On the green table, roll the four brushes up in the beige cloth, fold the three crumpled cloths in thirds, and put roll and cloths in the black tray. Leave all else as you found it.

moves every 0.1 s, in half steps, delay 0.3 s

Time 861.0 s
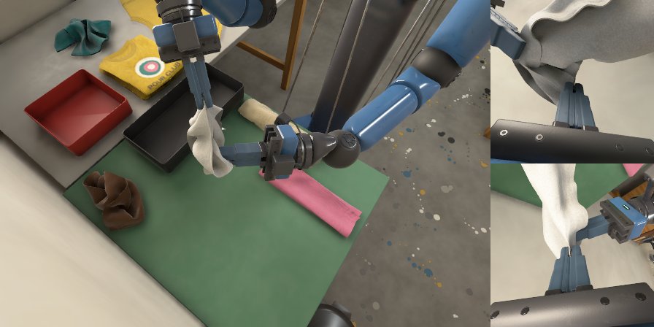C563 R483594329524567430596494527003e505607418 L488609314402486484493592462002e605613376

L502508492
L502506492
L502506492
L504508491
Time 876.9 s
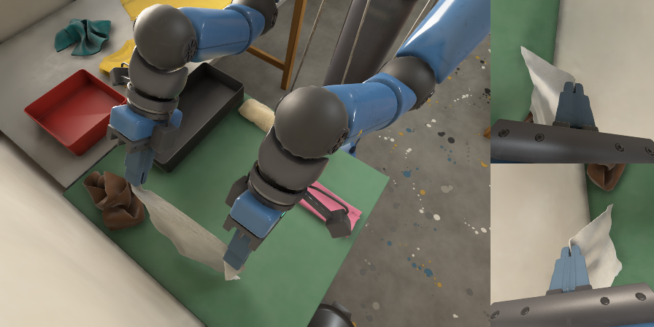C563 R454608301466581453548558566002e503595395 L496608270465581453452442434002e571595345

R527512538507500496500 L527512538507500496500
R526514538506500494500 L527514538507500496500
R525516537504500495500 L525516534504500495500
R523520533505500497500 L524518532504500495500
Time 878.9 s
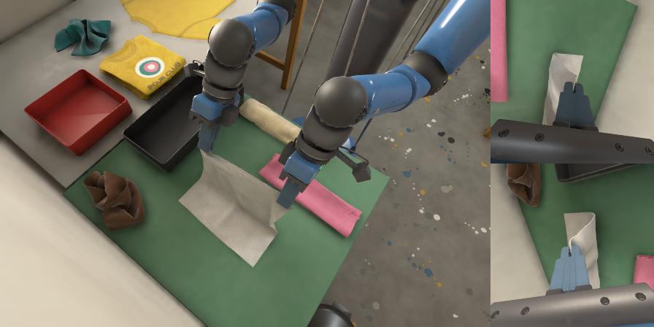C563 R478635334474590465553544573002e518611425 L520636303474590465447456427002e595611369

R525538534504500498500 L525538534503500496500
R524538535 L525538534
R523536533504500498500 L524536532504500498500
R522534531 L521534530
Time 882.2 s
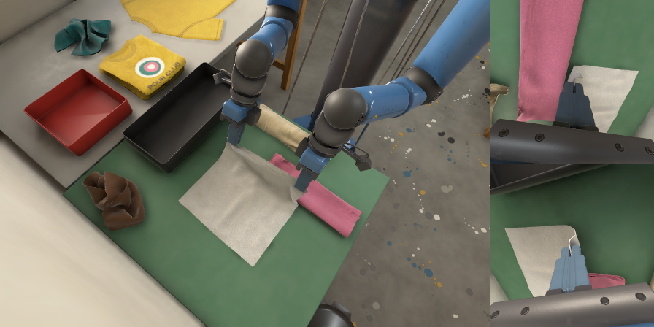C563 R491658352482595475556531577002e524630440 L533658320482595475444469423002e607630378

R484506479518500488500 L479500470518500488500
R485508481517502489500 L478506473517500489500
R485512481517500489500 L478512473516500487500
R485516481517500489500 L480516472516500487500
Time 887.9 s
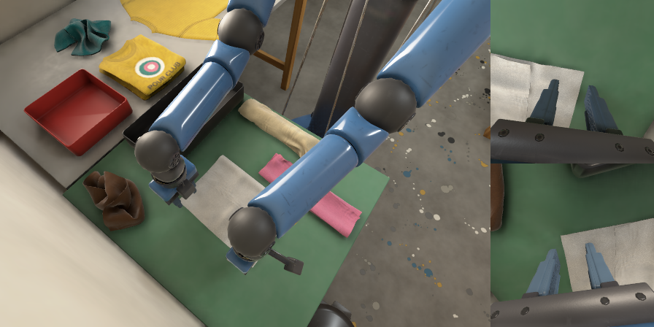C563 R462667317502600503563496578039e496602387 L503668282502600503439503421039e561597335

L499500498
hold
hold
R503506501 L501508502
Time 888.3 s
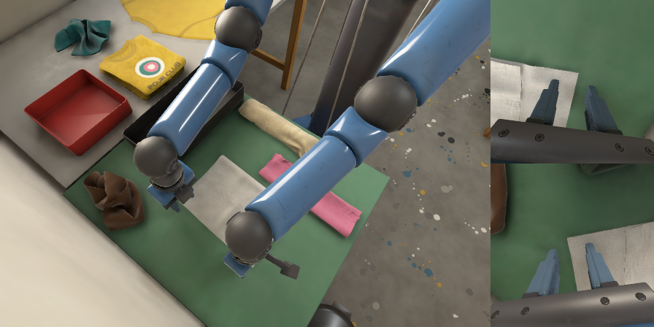C563 R460670315502600501563498577039e495599385 L502670281501600502438502422039e559594333

R503516501 L501516502
R503518501499500503500 L500518500
R502514499 L498516501500498500500
R503510501
R502502499 L500500500
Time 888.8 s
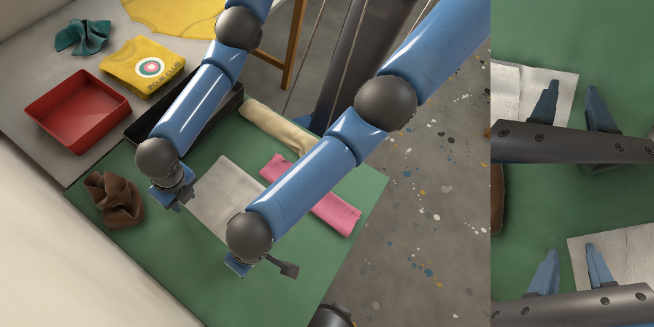C563 R461672315502600502563498577039e495599385 L502672281501600502438502422039e559594333

hold
hold
L500500500
R500502500 L500504500
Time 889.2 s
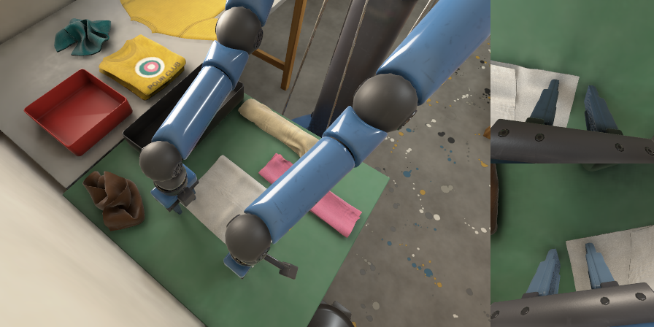C563 R461674315500600501563499577039e495600385 L502674281501600502439502421039e558592332

R500506500 L500506500
R500506500 L500506500
R501506502 L501506502
R501506502 L501506502
R501506502500500500496 L501506502500500500496
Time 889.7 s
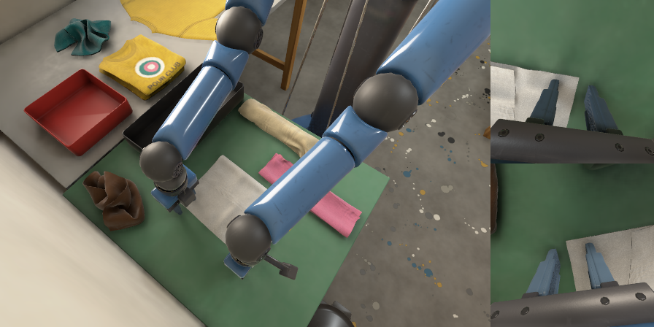C563 R461674315500600501563499577039e495599385 L502675281501600502439502421039e558592332

R501508502
R502508504 L502506504
R503508505500500500496 L505506504
R503508505 L506506506500500500496
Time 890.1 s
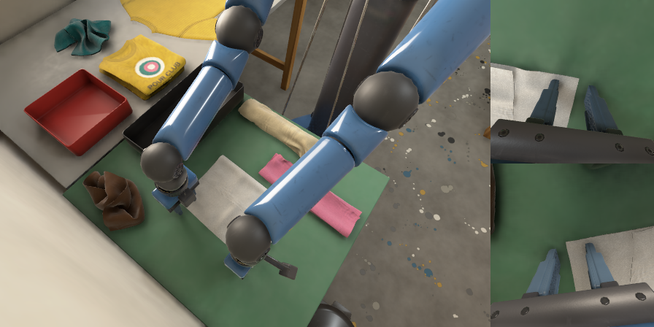C563 R461675315500600501563499577039e495599384 L502675281501600501439502421039e557590331

R503508505500500500496 L505506504500500500496
R506508506 L505506504
R506508506502500499496 L505506504500500500496
hold
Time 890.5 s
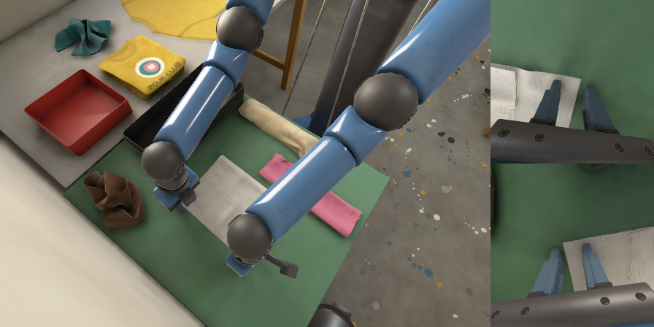C563 R461675316500600501563499577027e496600385 L503675282501600501439502421031e558593333

R503508505500500500496 L503506505500500500496
R504508507 L506506506
R504508507500500500496 L505506504502500499496
R506508506 L505506504
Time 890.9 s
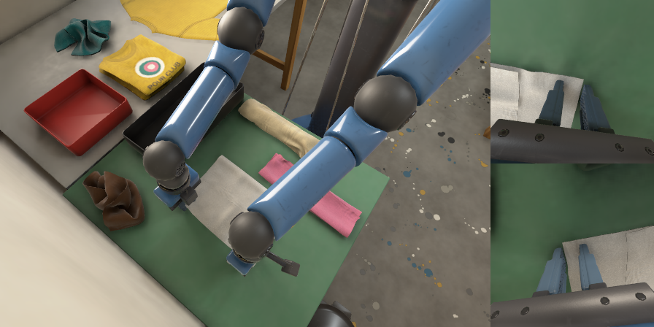C563 R462675316500600501563499577023e496601386 L503675282501600501439501421027e559595333

R506508506502500499496 L503508505500500500496
R506508506 L505508504
R504508507500500500497 L505508504500500500496
R504508507 L506506506
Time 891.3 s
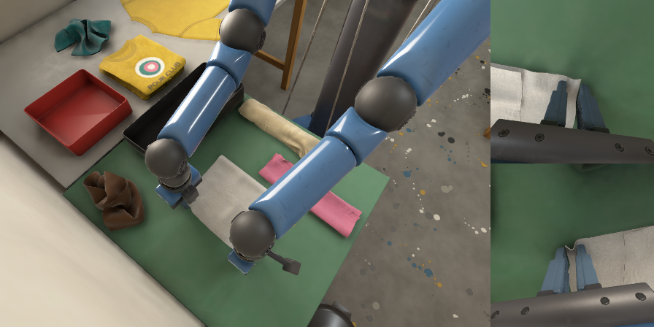C563 R463675317500600501563499577016e497603387 L504675283501600502439502421019e560596334

R503508505502500499497 L505506504502500499497
hold
R501508502502500499497 L500508500500500500497
hold
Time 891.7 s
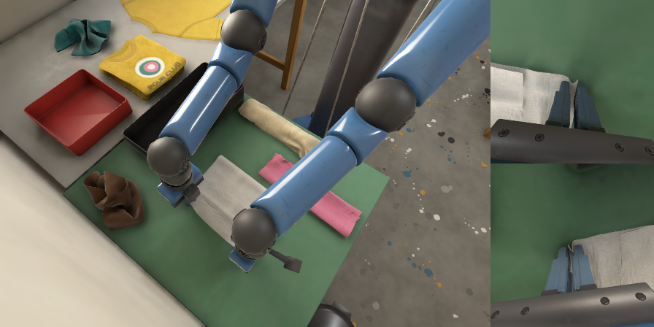C563 R463675318500600500563500577009e497604388 L504675284501600501439501421012e561599336

L503508501500500500497
hold
hold
R501500502500500500506 L503500501
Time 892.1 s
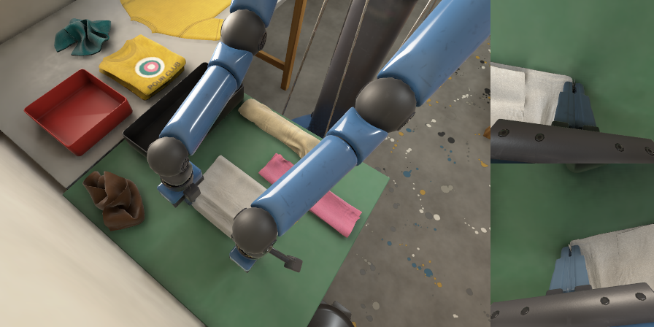C563 R463675318501600501563499577002e497604388 L505675284501600501439501421004e561599336

R503490505498500501500 L505492504
R504480507496500502500 L506480506496502502506
R507474510496500505500 L507472510495502503500
R508470511494500506500 L510470510495500503500
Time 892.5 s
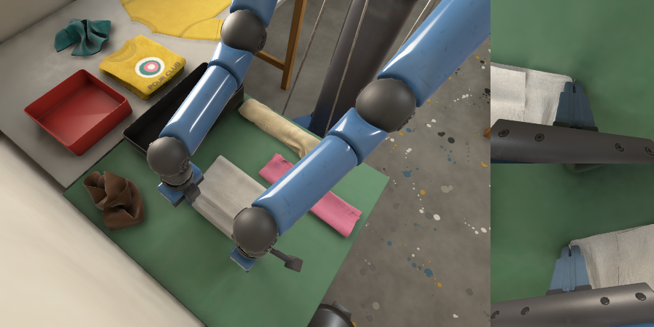C563 R464675318501600501563499577002e498605390 L505675284500600501439501421002e563600337

R510470515494500506500 L511470512493500504500
R513472516490500507500 L513472516489500506500
R515474519487500509500 L516474521487500509500
R517478523483500511500 L520478523483500511500
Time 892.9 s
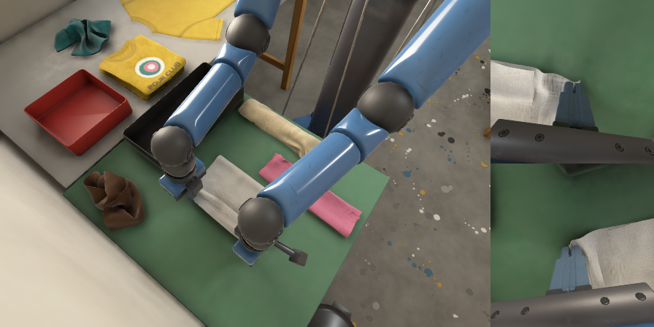C563 R465670320498600497563504577002e501609394 L506670286498600498438498422002e566606340

R521482525484500513500 L522482527482500512500
R522488529484500513500 L522488529483500514500
R523494531482500512500 L525496530483500514500
R524498532482500512500 L524500532482500512500
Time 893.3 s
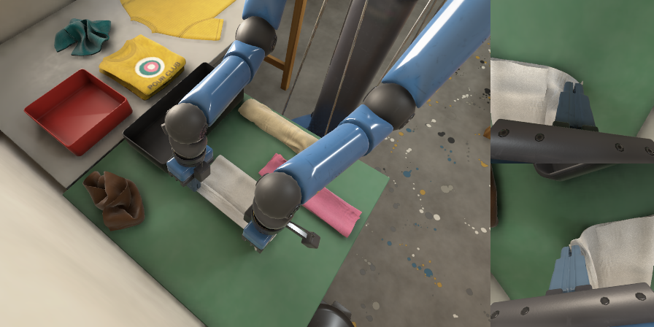C563 R468664324491599487563515576002e506617403 L509664290492599488439485422002e574615349

R524500532483500514500 L525500534482500512500
R522500529484500513500 L525500530483500511500
R522504527483500511500 L522502527485500510500
R521512525485500510500 L520510523485500510500
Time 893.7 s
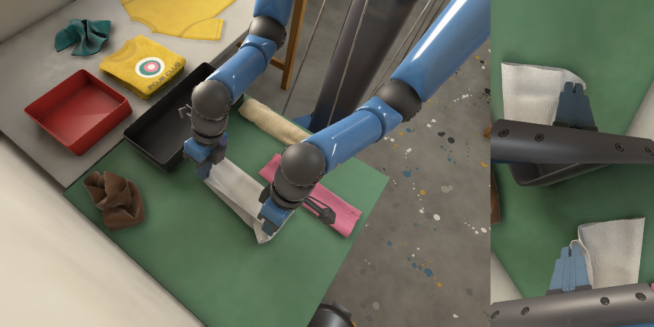C563 R473662330482595474560531573002e514625418 L515662297482595475441469426002e586624361

R520520523487500509500 L520520523487500509500
R517524523489500508500 L519526522487500509500
R513526520489500508500 L515526519489500508500
R513524516490500507500 L511522517492500507500
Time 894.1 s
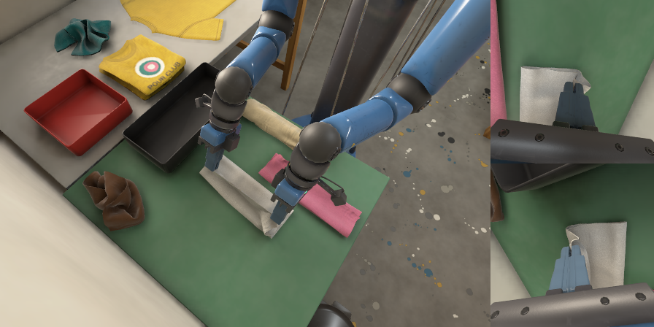C563 R478663337473589463557545569002e520629432 L520663303474589464444455430002e598628371

R508518511494500506500 L508518511494500506500
R503510505 L505510504
hold
hold
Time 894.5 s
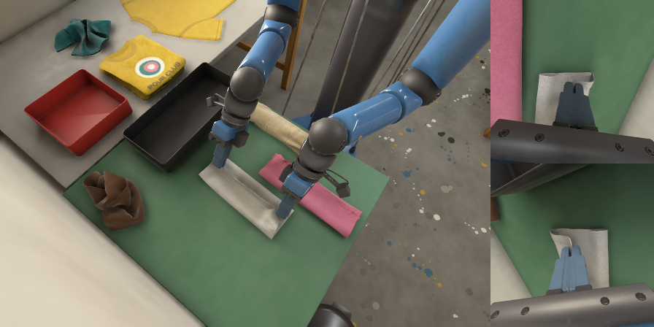C563 R482669341468584456554554564002e524630442 L523669307469584456447446434002e607630378

hold
R504500503 L501502502
R506500506 L502502504
R507500508498502501500 L503502505
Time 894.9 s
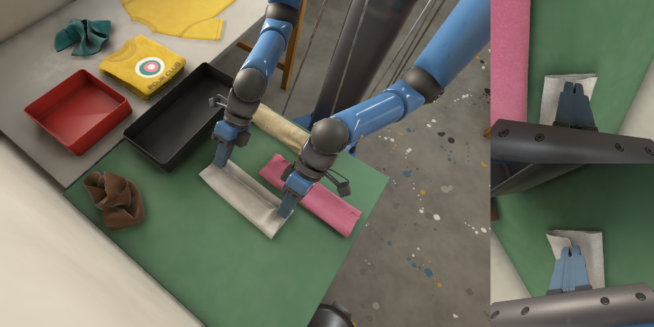C563 R482670342467583455553556564002e525630444 L524670308467583455448445435002e608630379

R506500506498502501490 L503500505500500500510
R503500505500500500500 L502500504500500500504
R502500504500500500510 L503500501500500500506
R501500502500500500506 L503498501
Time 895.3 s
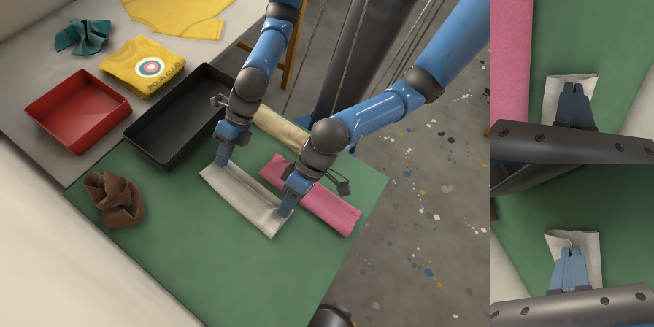C563 R483670342467583455554556563002e525630445 L524670308467583455448445435002e609630379

R501498502500500500511 L501498502
L501498502
R501498502500500500515 L501498502498500501513
R501496502 L501496502
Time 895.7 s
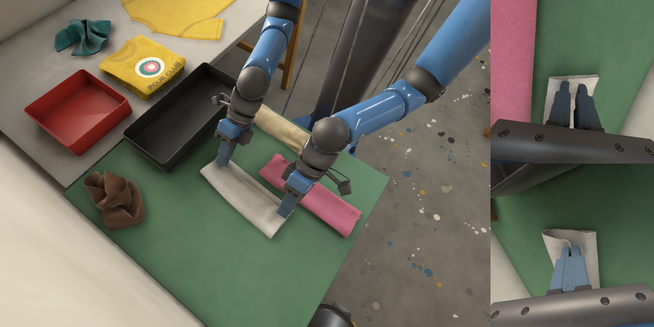C563 R484670343467583455554556563002e525630446 L524670309467583455448445435012e609630380

R501496502500500500505 L501496502500500500505
R501496502 L501496502
R502494504500500500505 L502494504500500500505
R506490506 L505490509
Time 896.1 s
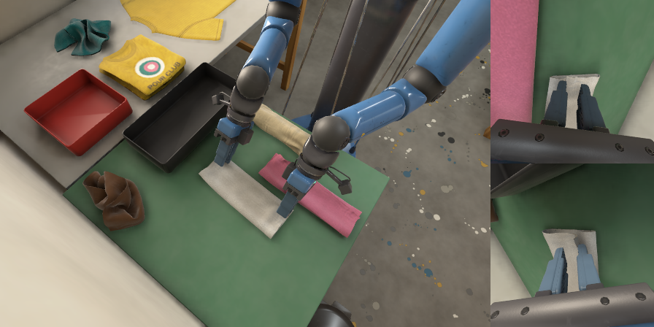C563 R484670344467583455554556563019e525630446 L525670309467583455448444435019e610630380

R508484511502500499504 L508484511501500497504
R510476515504500498500 L512476514503500496500
R512472518503500496500 L513472516504500498500
R511476517503500496500 L510474515504500498500
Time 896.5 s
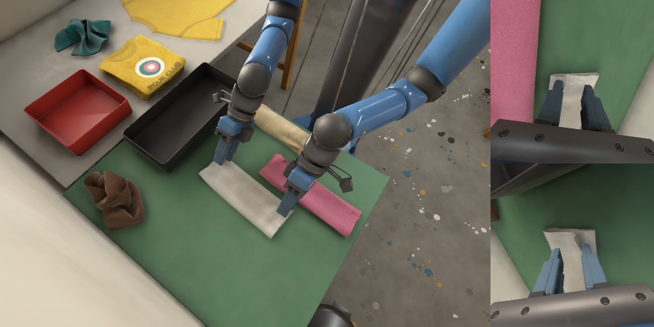C563 R484668344467583455554556563029e526630447 L525669310467583455448444435029e610630381

R509480513 L509480513
L504488507502500499500
R503496501500500500503 L501496502502500499503
L500500500500500500500
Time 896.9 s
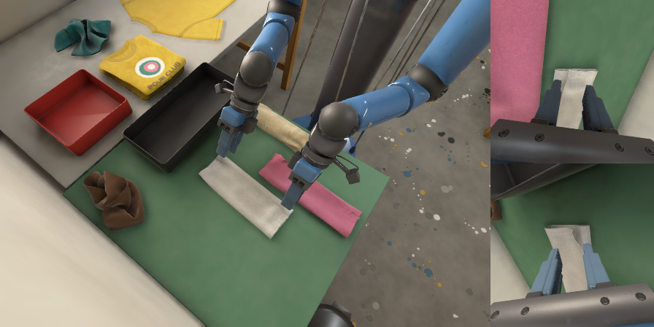C563 R487663348468584457555554564033e526630449 L528663313469585457447447434033e612630381

hold
L500500500
hold
hold
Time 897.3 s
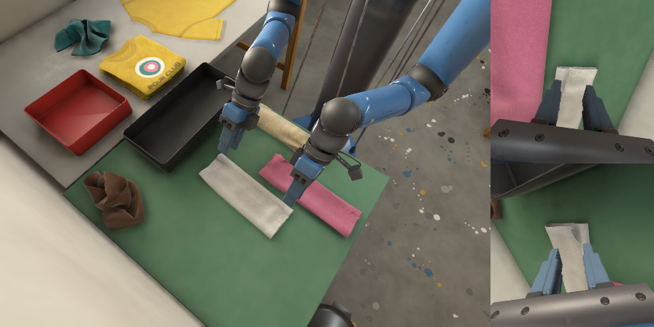C563 R488661349469585457555553564033e526630449 L528662314469585457447447434036e612630382

hold
R485478497501506497500 L488482495505500504500
R467456493499512494505 L476462490508498507506
R454442491496516489500 L467450486512498509500
R446438488495520487509 L459446484514498513509
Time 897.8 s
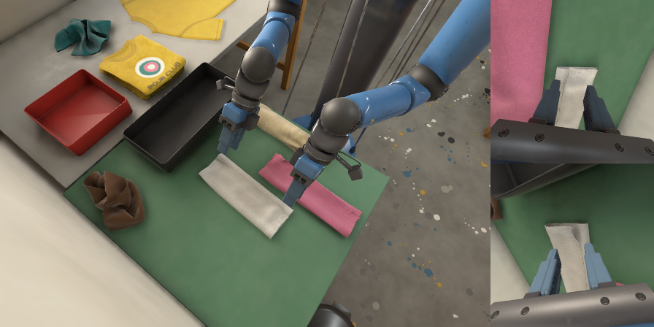C563 R488661349469585457555553564036e526630449 L528662314469585457447447434036e612630382

R441442489495524487500 L454450482514498513500
R440452487495524487511 L454456482511498512503
R440470485496524489500 L450470484510498510500
R440484482496524489500 L447482483508500511500
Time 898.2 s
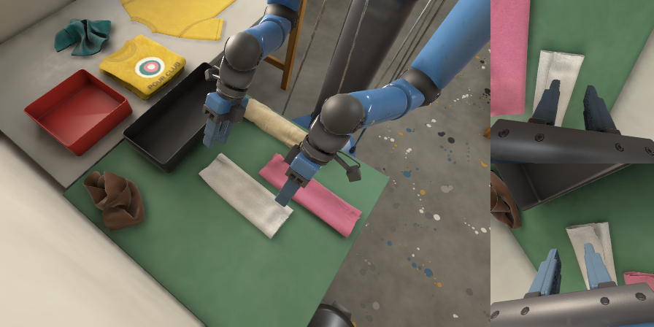C563 R477648346470586459568550554044e521629437 L520650311462586465453449428045e601629374

R435492481495526487500 L440486482508500511500
R431494478494526485505 L435488481507500510500
R428494476494528485500 L428490480507500510503
R425494475492530486503 L425490479507500512500
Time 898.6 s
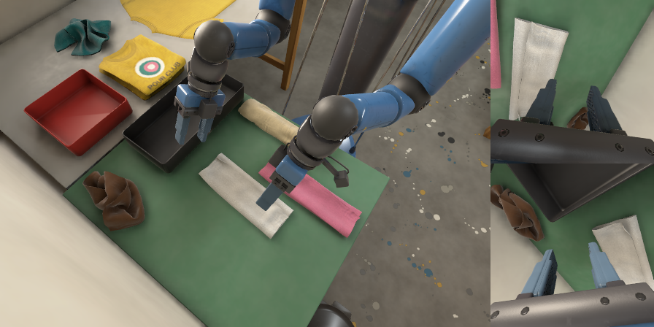C563 R465642343471587461580545541048e516628429 L510645308456585470457451424046e595627369

R425496475493530488500 L423490480507500512500
R427496474495528487500 L423492480507500510500
R431494474495526487500 L429492482507500508500
R435496476496526489504 L431494483505500509500
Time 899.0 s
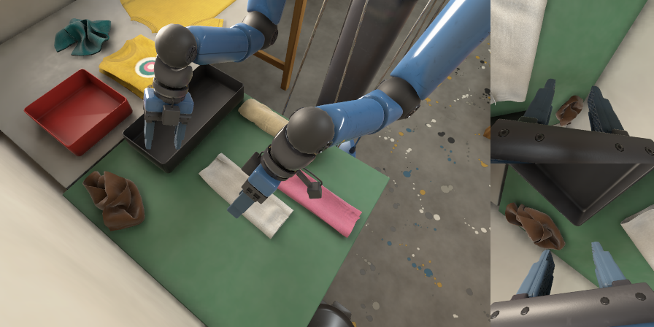C563 R449641338473589463591536520056e506624419 L495643303450583475461452421049e584623361

R441498480495524491500 L440494485505500509500
R449496482495520491500 L448494488504500507500
R462496484496516493500 L459496491503500505500
R472498490497512495500 L469498494
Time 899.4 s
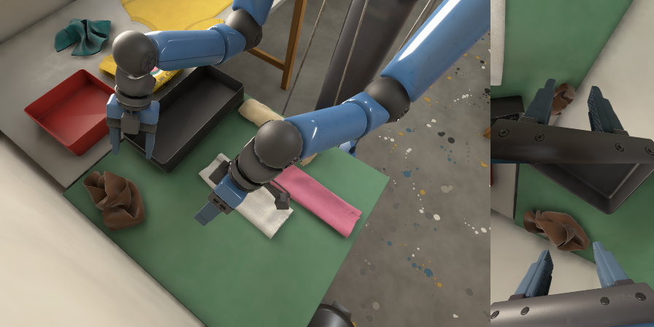C563 R433641332475590465596527499060e496617410 L478641299444580479464454419049e574617355

R486498496 L485498497
hold
hold
hold
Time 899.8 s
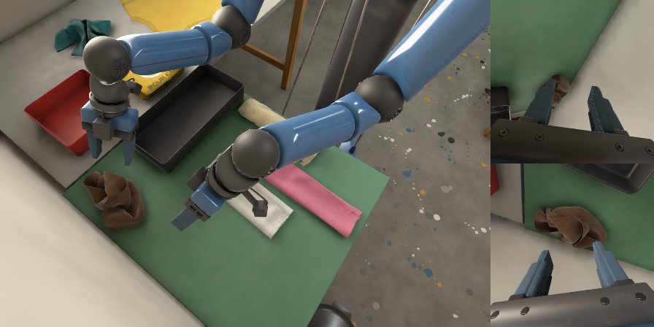C563 R423641329476591466597521486060e489612405 L468641296441579481466455418049e567612351

R500500500 L500500500
R497502499503496501500
R496504500504490503500
R494506501506484503497
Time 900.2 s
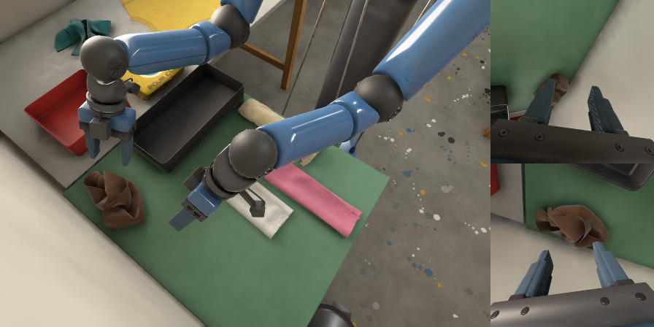C563 R424640329475591466597521486060e489612405 L468640296441579481466455418049e567612351

R492508502510480506500
R489510501510476506500
R488512502510472506500
R486512503511470508497
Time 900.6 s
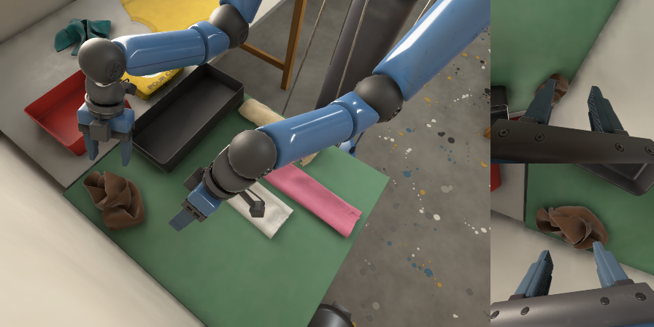C563 R423642329476591467597523494060e488611405 L468641296441579481466455418049e567612351

R485512501513468507500
R485514501513468507500
R486514503513466507500
R486512503513466507496
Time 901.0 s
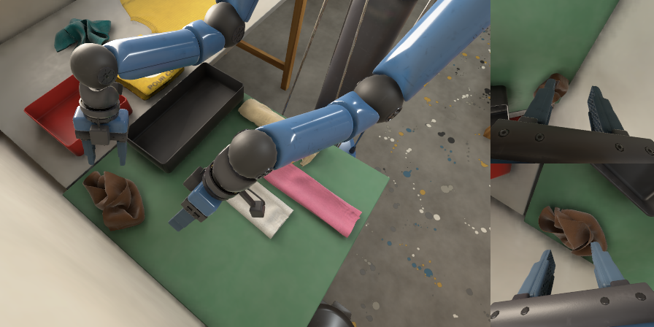C563 R420644329478593470595527516054e486609403 L468641296441579481466455418049e567612351

R485512501513466507500
R487514500510468506500
R488512502509470504500
R489510504509474504496
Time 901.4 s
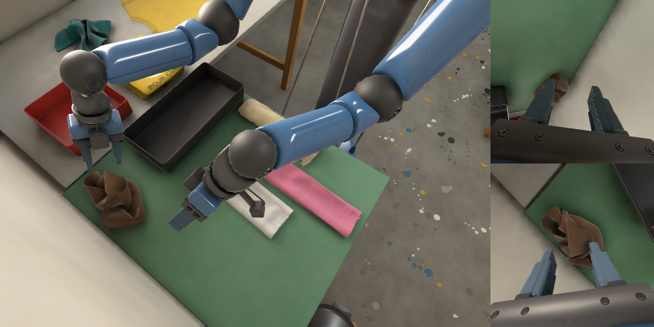C563 R417647330481595474586529542050e482606401 L468641296441579481466455418049e567612351

R489508501507476505500
R494508501506480503500
R494504501505486502500
R496502500503492501500
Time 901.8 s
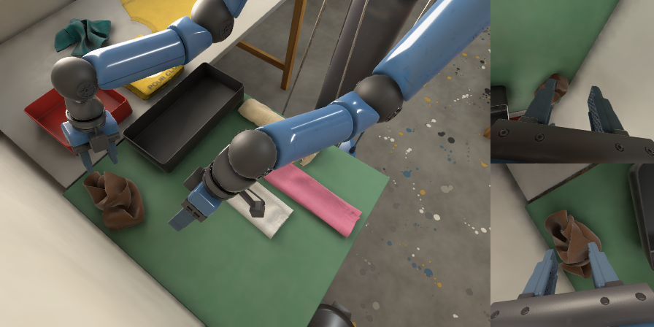C563 R414650330483596477573528563046e479603400 L468641296441579481466455418049e567612351

hold
hold
hold
R499500503499506498500
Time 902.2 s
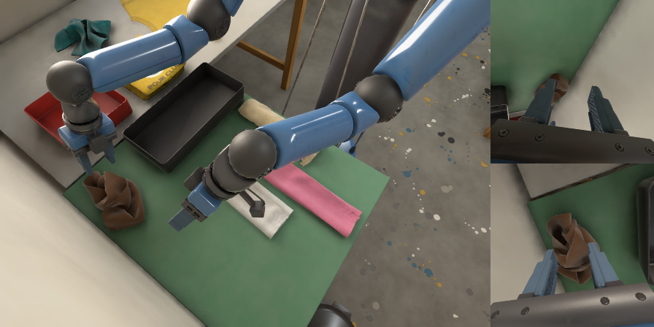C563 R412652330484597479564526572046e478601399 L468641296441579481466455418049e567612351

R496502502496512497500
R496502502496516497500
R496504502496520497497
R494504501495522496500
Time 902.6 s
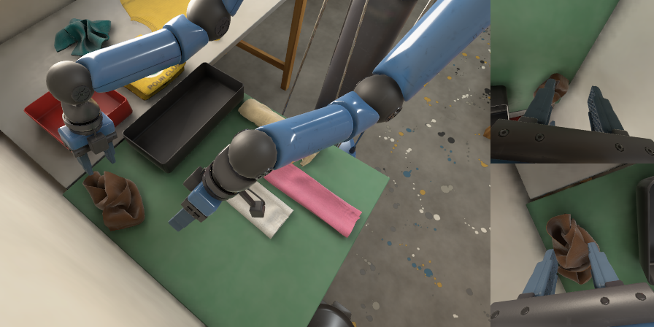C563 R412652330484596479567526570046e478601399 L468641296441579481466455418049e567612351

R492504502494524494500
R493502504494528494500
R493504504493530495500
R491506505493532495500
